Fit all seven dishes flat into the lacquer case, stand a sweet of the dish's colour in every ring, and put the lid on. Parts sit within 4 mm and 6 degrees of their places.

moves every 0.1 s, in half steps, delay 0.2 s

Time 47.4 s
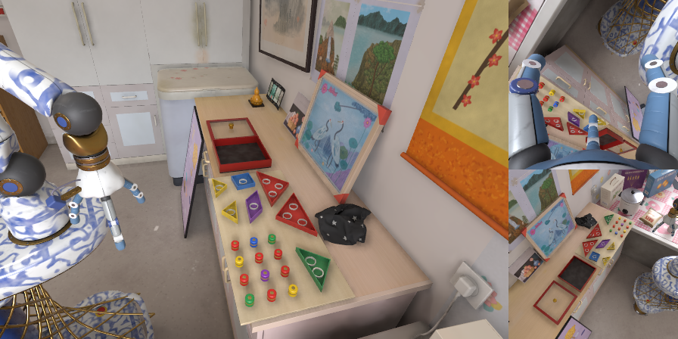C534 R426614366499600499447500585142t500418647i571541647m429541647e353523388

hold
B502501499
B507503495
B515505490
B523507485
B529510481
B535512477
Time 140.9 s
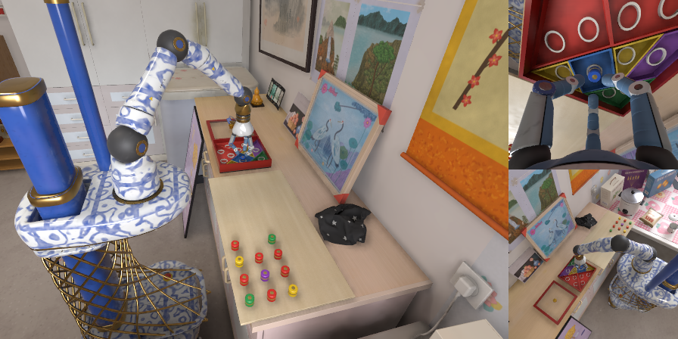C534 R493661523501600500596499526031t500477646i520512647m479512647e436547492

R504498372
R503498364
R504500358
R504500358
R504500360
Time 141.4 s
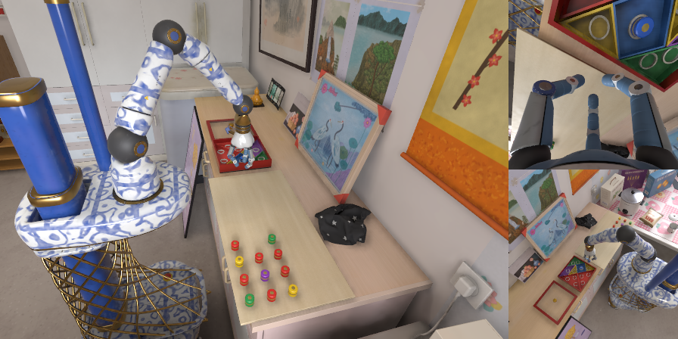C534 R494660492501600501596499526031t500477646i520512647m479512647e440537476

R504500360e518486448
R504500358
R504498362
R504498358496500501500
R504500358
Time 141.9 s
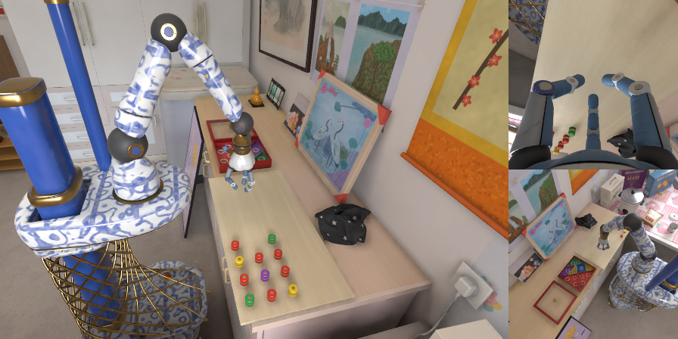C534 R495660454501600501596499526032t500477646i520512647m479512647e445533459

R504500362
R506502361
R506504359
R504506362e541522443
R504510372e540526447
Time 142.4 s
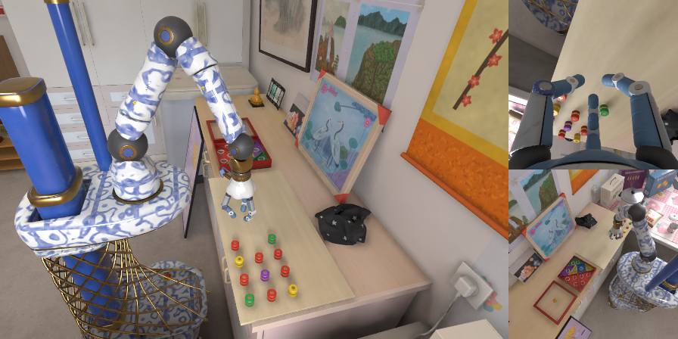C534 R496660416500600500596500527032t500477646i520512647m479512647e453535442

R504512388
R503510420
R501508455
R501506482
hold
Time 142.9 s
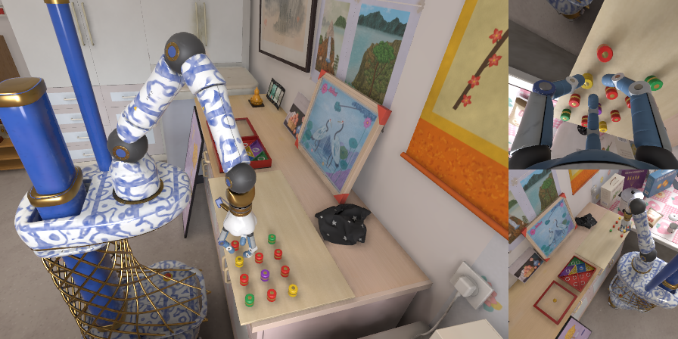C534 R496663388500600501596500527032t500477646i520512647m479512647e461541430

hold
hold
hold
hold
hold
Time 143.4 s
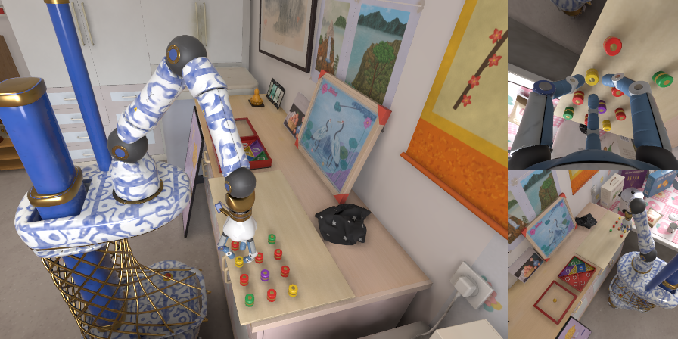C534 R496664387500600500596500527032t500477646i520512647m479512647e461541430

R498500498
R498502498
R496508501
R496516501
R498522500
R500522498
R500516500
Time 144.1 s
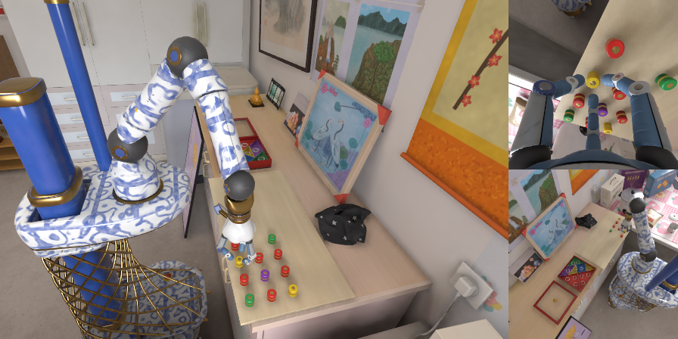C534 R496667387500600500596500527032t500477646i520512647m479512647e463542429

R500510500
hold
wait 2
Rt500504500i495497499m505497499
hold
Rt500504500i495497500m505497500
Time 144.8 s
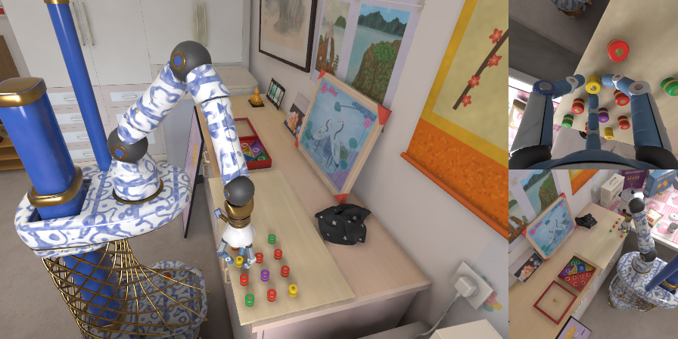C534 R496669387500600500596500527031t500477646i520512647m479512647e464543428

Rt500504500i496498500m504498500
Rt500505500i501500500m499500500
Rt500503498i496497497m505497497
Rt500506496i490494494m510494494
Rt500509495i485492492m515491492
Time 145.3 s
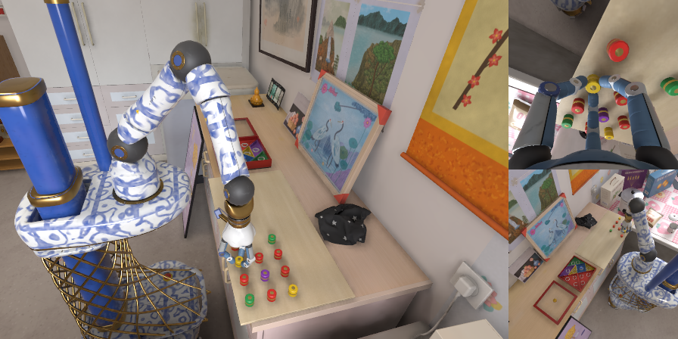C534 R496669387500600500596500527022t500482647i517510646m483510647e464543428

R498494500i487493494
R498484500m513493494
R500466502
R503444504
R500442514
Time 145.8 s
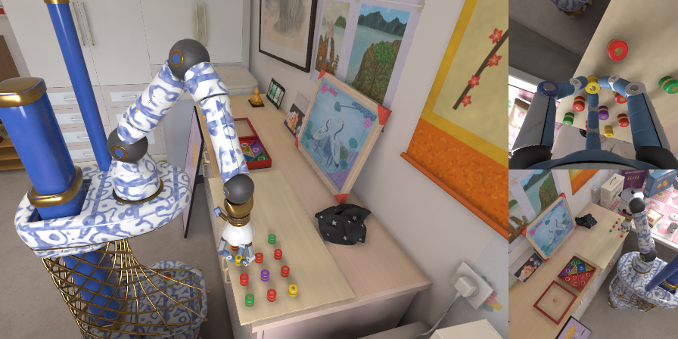C534 R496666387500600500596500526019t500482646i515508646m484509646e462541429

R499460531
R502482561500500502500
R503494595
R501500619
R499500634
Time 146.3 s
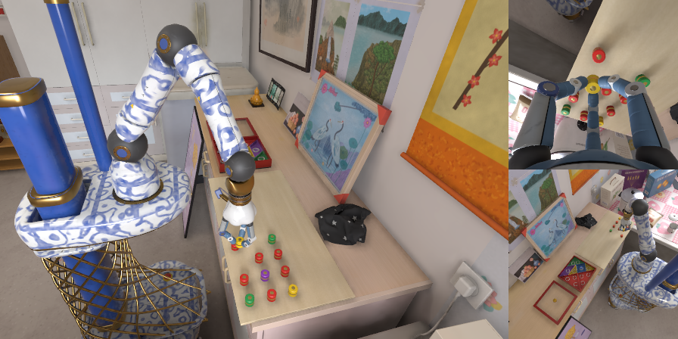C534 R496657400500600499596500526019t500482646i515508646m484509646e454535438

R498500640e469488562
R498500642e471492559
R500500640e474496555
R500500638e478500552
R500500640e480504552
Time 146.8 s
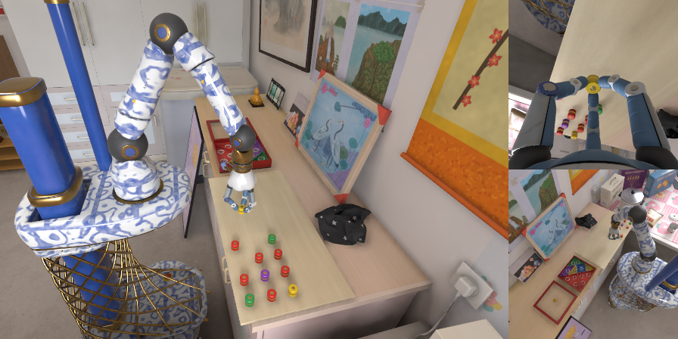C534 R496657437500600498596500526019t500482646i515508646m484509646e445532454

R501500644e482508553
R500500642e485512555
R501498644504498499500e487516557
R500500642e489522558
R502500639e491526560
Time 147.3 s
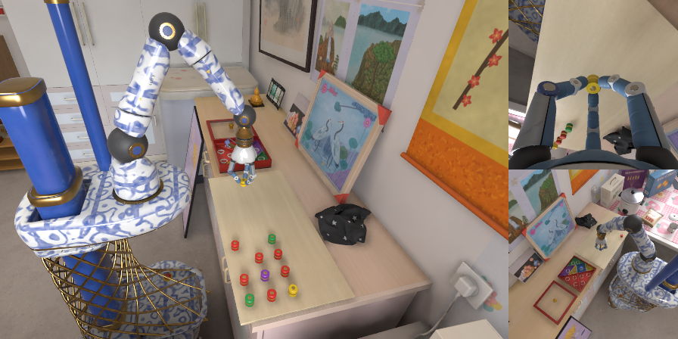C534 R496657475500600499596500527019t500482646i515508646m484509646e440535469

R502500641502500502500
R502500641
R502502641
R503504643i487495494m512492494
R503506635
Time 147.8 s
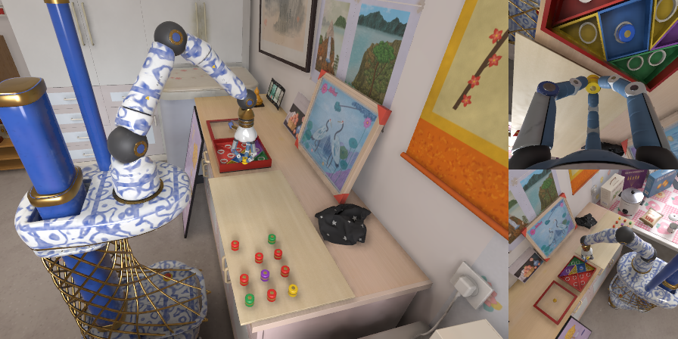C534 R496657512499600499596501527019t500482646i515508646m484509646e439544486

R503508621
R501510597e501550546
R502508562
R503504532i488494494m514493493
R502502512
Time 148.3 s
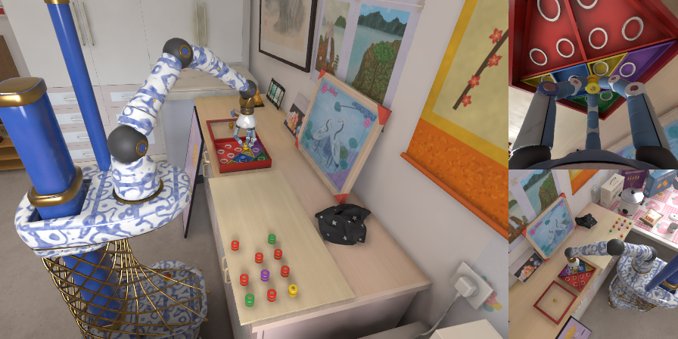C534 R496659541499600499596501527019t500482646i514509646m484509646e439557500

hold
hold
hold
hold
hold
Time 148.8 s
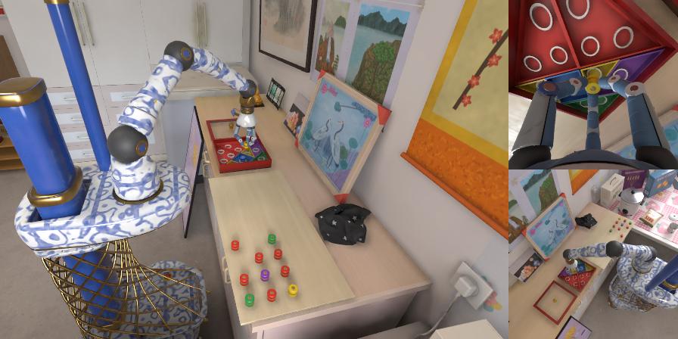C534 R497659543500600500596500527019t500482646i515509646m484509646e439558500

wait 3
R504502497
R506504497
R508512497
R508518497
R504524497
R502526500
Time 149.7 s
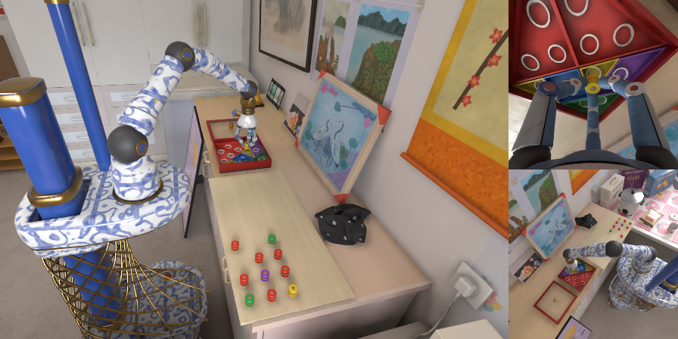C534 R498661542500600500596501527019t500482646i515509646m484509646e441559501

R500526500
R500522500i489493494m514493493
R500514498
R500506498
R500502500
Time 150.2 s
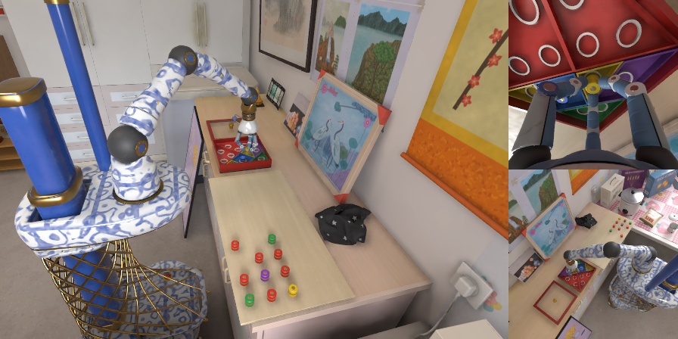C534 R498668542500600500596501527019t500482646i515509646m484509646e442562502

hold
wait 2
Rt500505498i494497497m507496497
Rt500501500i499500500m501500500
Rt500499500i501500500m499500500
Rt500498500i501501500m499501500
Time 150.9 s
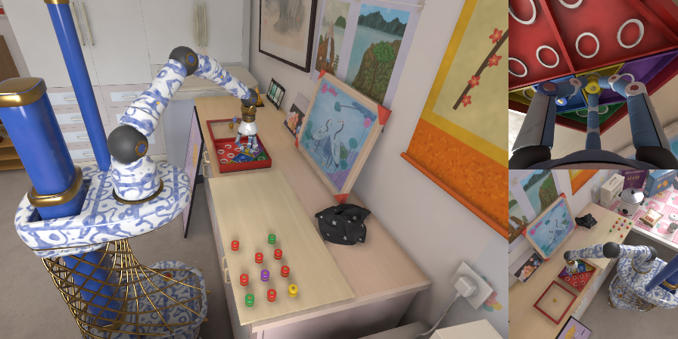C534 R498668542500600500596500527021t500481646i516509646m484509646e442562502

Rt500498499i502501499m498501499
Rt500497500
Rt500498500i502501500m498501500
Ri502501501
R500494500t500499501i502502501m498501501
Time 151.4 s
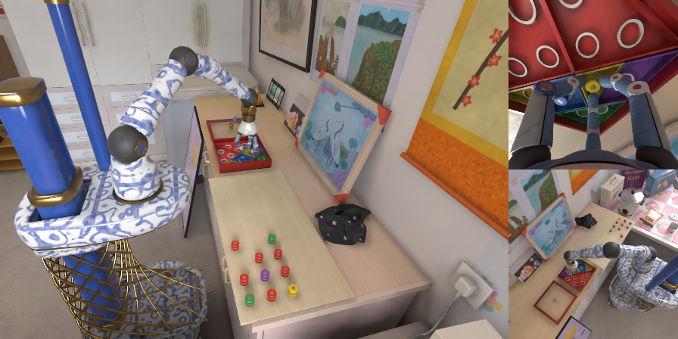C534 R498668542500600500596500527027t500478646i518510646m481511646e442562502

R500482500
R500470498t500499500
R498460498t500499500i501501500
R501464492
R502482475i501500500
R506494446
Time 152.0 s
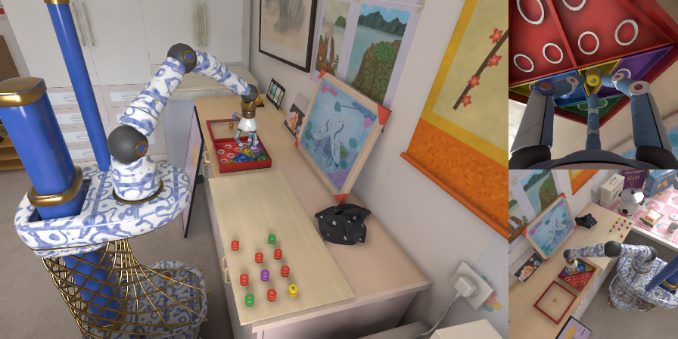C534 R498661542500600500596500527031t500476647i520512646m480512647e441558500

R508498414
R512498387
R513500368e508456448
R514500360e510460448
R514500360
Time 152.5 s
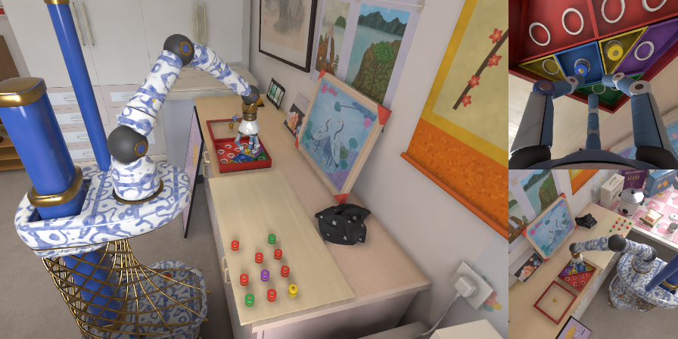C534 R500660521500600500596500527031t500476647i521512646m480512647e442548489

R514500360
R514498362
R514498362
R516500360
R514500362498500498500
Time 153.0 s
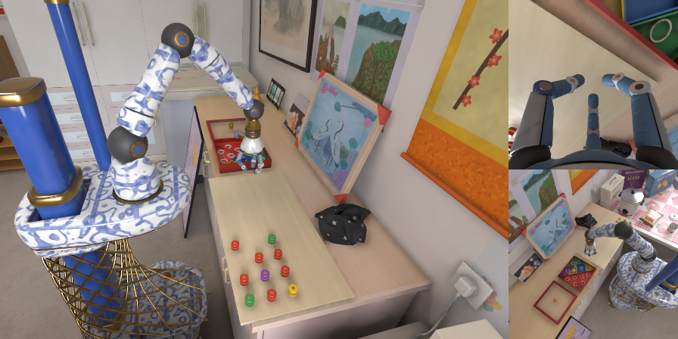C534 R504660483500600501596500527031t500476647i521512646m480512647e447539472

R514500360e522494448
R514500360
R515500364
R515498364
R514498362
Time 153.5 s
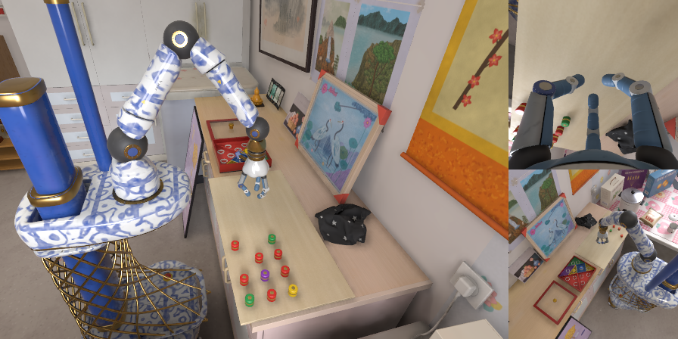C534 R508660446500600501596500527031t500476647i521512646m480512647e454538457

R514500362
R514502362
R514502360e537526441
R514506360
R514508370
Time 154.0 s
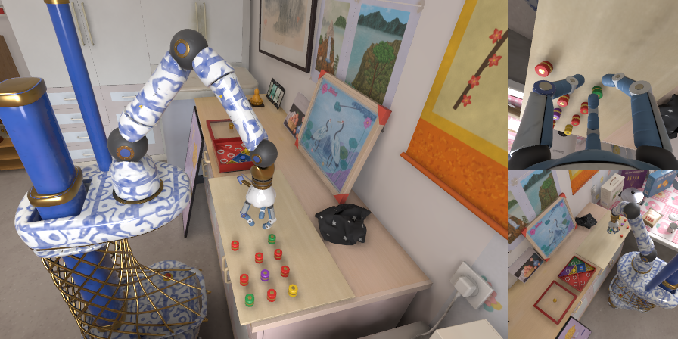C534 R511660408500600501596500527031t500476647i521512646m480512647e463542439

R513512378498502498500
R510512409
R507510442
R503506469
hold
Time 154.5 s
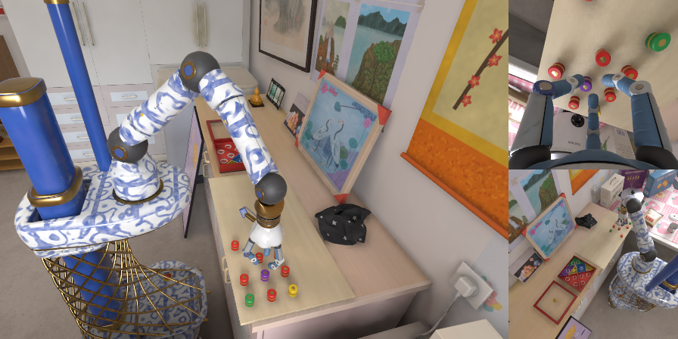C534 R514663378500600501596500526031t500476647i521512646m480512647e471550424

hold
R502500502
hold
R500500500
hold
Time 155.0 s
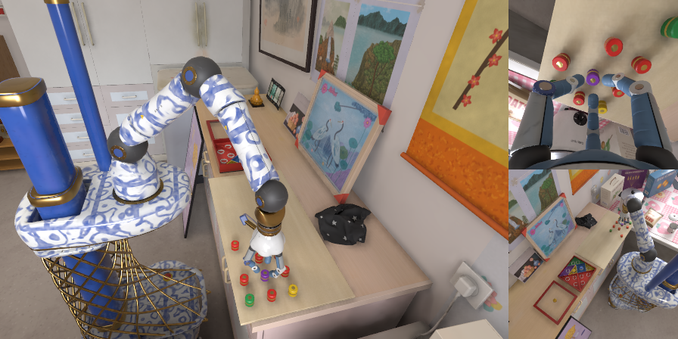C534 R514664376500600500596500526031t500476647i521512646m480512647e471551423

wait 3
R498502500
R498510500
R498516500
R498520500
R498520500
R500516500
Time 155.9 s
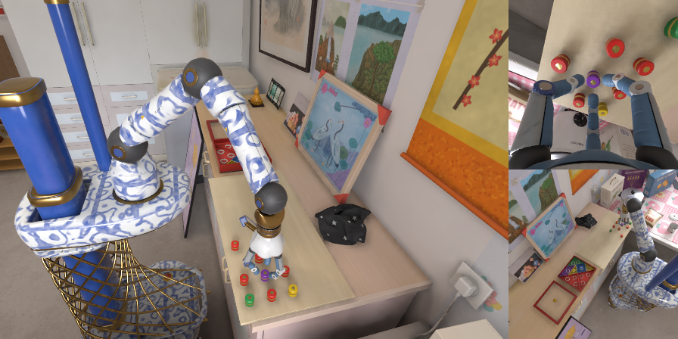C534 R514666376500600500596500526031t500476647i521512646m480512647e472552423

R500510500
hold
hold
hold
Rt500505500i496498500m505497500
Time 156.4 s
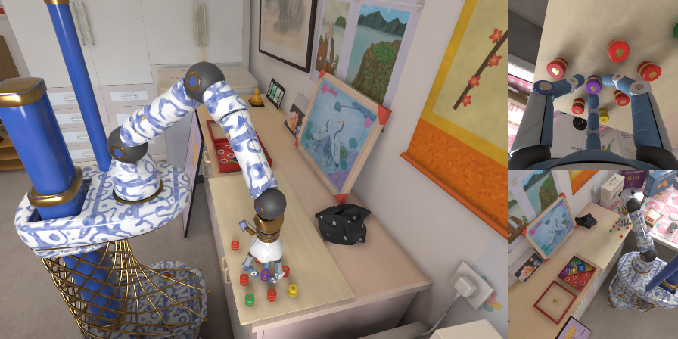C534 R514669376500600500596500526031t500476647i521512646m480512647e473553422

hold
Rt500505500m505497500
Rt500505500i496498500m505497500
Rt500501500i499500500m502499499
Rt500504498i494497497m507496496
Rt500508495i489493494m512493493
Rt500511495i486492493m514492492
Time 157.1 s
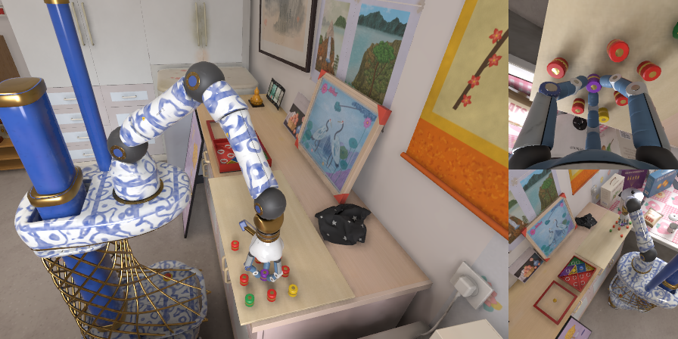C534 R514669376500600500596500526022t500481647i518510647m484509647e473553422

R500494500
R500486500
R500468502
R500446502
R500444510
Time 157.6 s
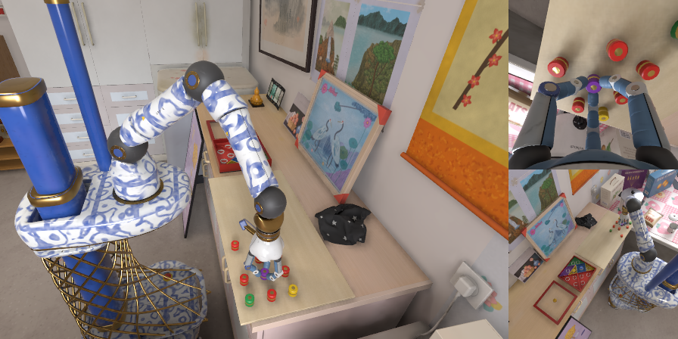C534 R514667376500600500596500526019t500482646i516510646m485508646e471552423

R498460525
R498478551
R497492583e484478551
R496498612e482476564
R494500627e476476567
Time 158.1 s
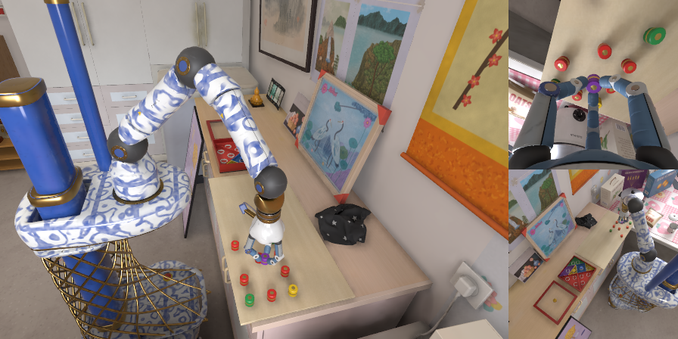C534 R514657384501600500596499526019t500482646i516510646m485508646e465544431

R493500635
R493500635
R496498636
R494500637
R496500636502500502500
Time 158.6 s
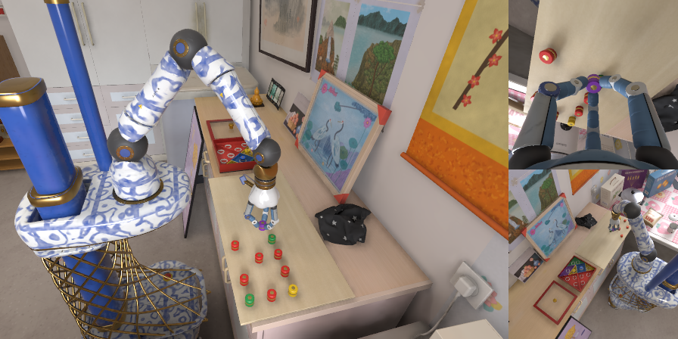C534 R512657418501600499596500526019t500482646i516510646m485508646e458538449

R495500632
R493500635t500510495i488492493m513493493
R494500637e479506560
R495500634e482510562
R495500634e483514557
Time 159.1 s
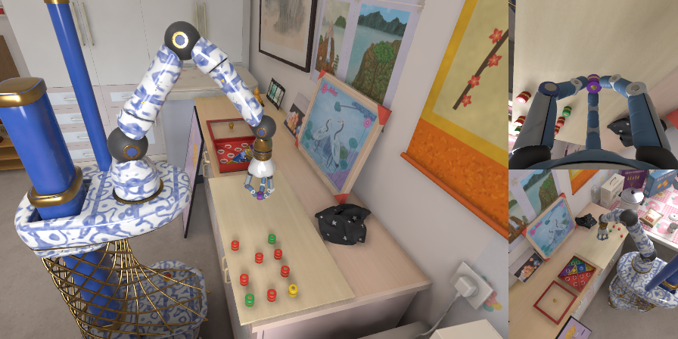C534 R511657455500600499597500526019t500483646i516510646m485508646e451538464

R495498634502498500500e484518553
R493500635e486522555
R493500635e487526557
R495500632
R495500634
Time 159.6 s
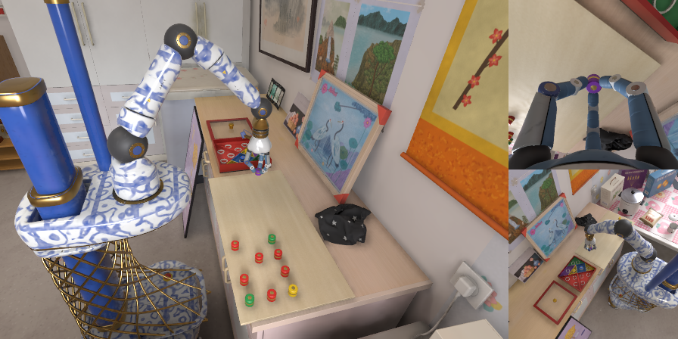C534 R510657492500600499596500527019t500483646i516509646m485508646e447544480

R495500634
R495502634
R495504634
R494508627
R496508614502500502500
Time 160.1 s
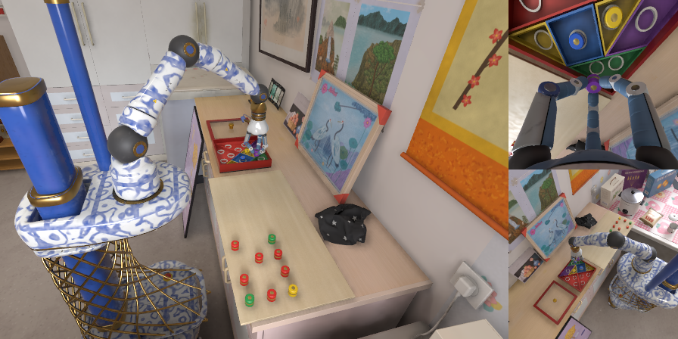C534 R508657528500600499596500527019t500483646i516509646m485508646e446556495

R498508587
R501508555
R500504524
R501502508t500508496i490492495m511495495
Rt500507497i492493496m509496496
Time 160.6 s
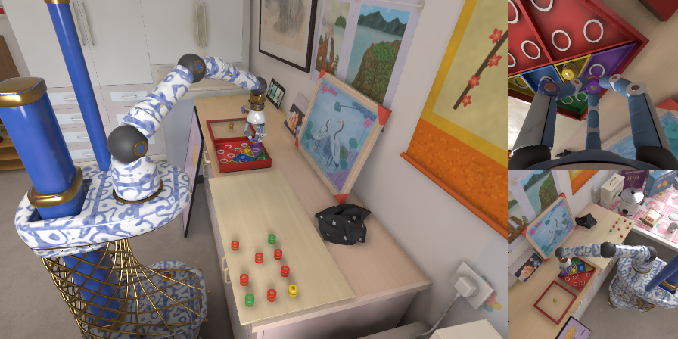C534 R507659552499600499596501527019t500483646i516509646m485508646e448569503

Ri492494496
R500498500502500500500
Re492500503
hold
hold
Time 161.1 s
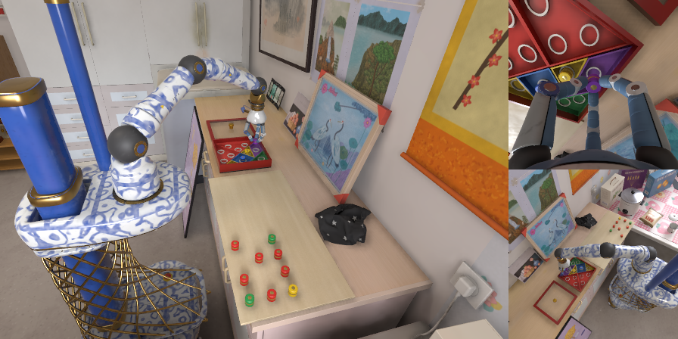C534 R507659552500600500596500527020t500482646i517509646m486509646e448569504

hold
hold
R502502498
R503504495
R505512493
R505520493
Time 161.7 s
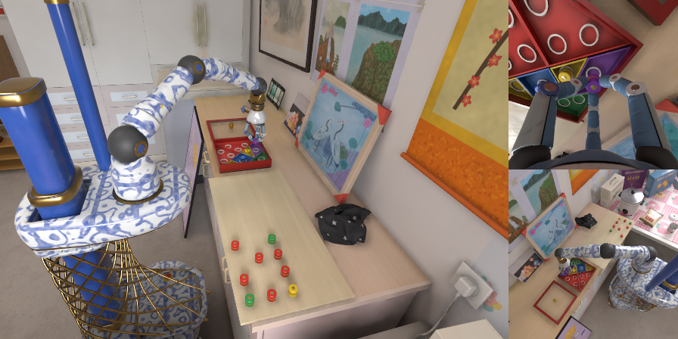C534 R508660552500600500596500527020t500482646i517509646m486509646e448569504

R505524495
R502526498
R500526500m508495496
R500522500
R502514500
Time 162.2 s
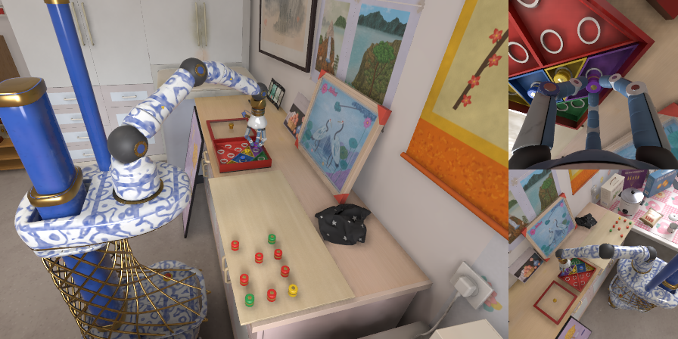C534 R508666551499600500596501527020t500482646i517509646m486509646e449572504

R500508500
R500502500
hold
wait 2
Rt500505498i493496497m506496498
Rt500502499i498499499m502499499
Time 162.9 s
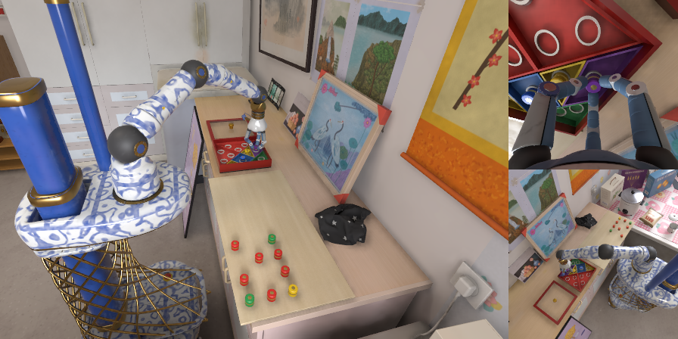C534 R509668551500600500596500527020t500482646i517509646m485508646e450573505

Rt500499500i501500500m500501500
Rt500499500i501500500m499501500
Rt500498500i502501500m499501500
Rt500498500i502501500m498501500
Rt500497500i503501500m497501500
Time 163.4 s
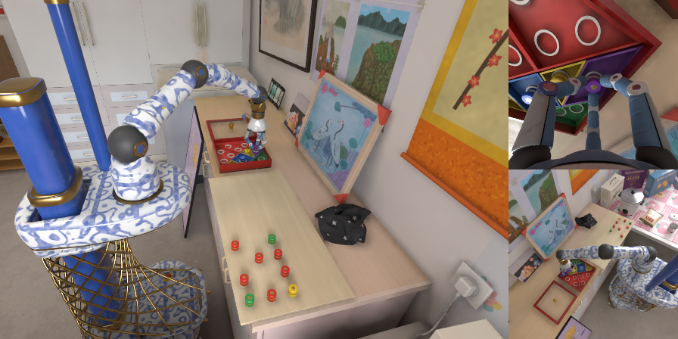C534 R509668551500600500596500527023t500480646i518510646m484510647e450573505

Ri502501500m496502500
Rt500498500i501501500
hold
R500498500t500499500
R500490500
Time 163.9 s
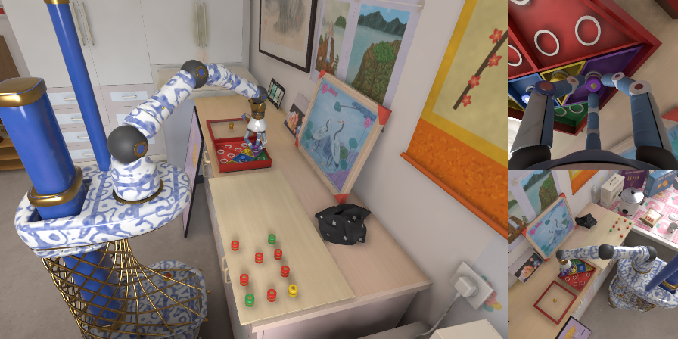C534 R509668551500600500596500527031t500477646i521512646m480512647e450573505

R500478500
R500464498
R499458496
R500470488
R501488471
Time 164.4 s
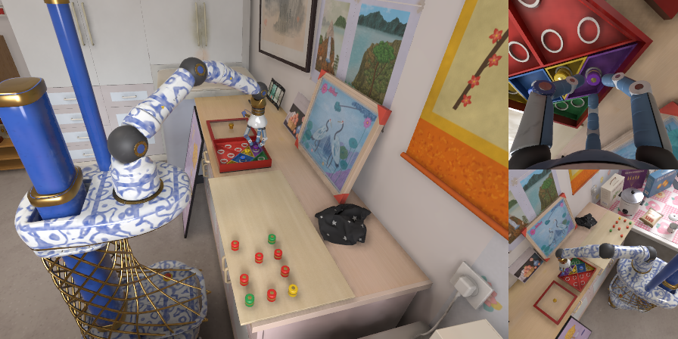C534 R509662551500600500596500527031t500476646i521512646m480512647e449570503

R505498441
R508498412
R511498389
R512498372498500498500
R511498369e503452453
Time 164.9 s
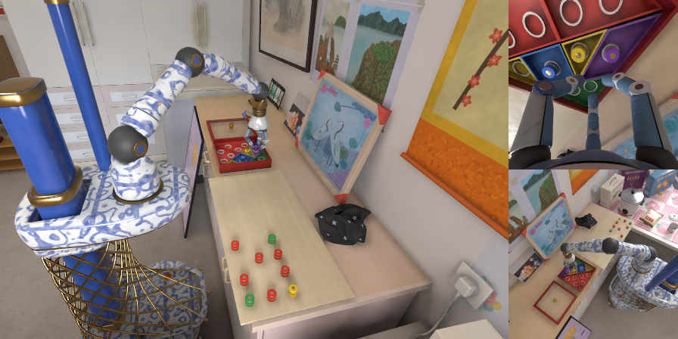C534 R510660532500600501596500527031t500476646i521512646m480512647e448558496

R513498366e506458450
R513498366e512464447
R513498364e515468445
R513498364e517474445
R513500366e520478446
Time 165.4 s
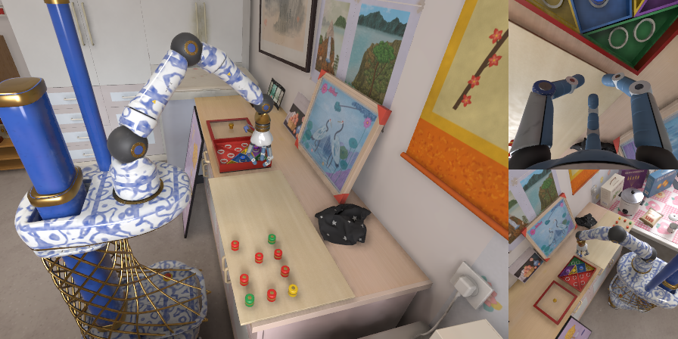C534 R513660497500600501596499527031t500476646i521512646m480512647e450547481

R513500366e520482446
R511498369
R512498371
R513498368
R513500368
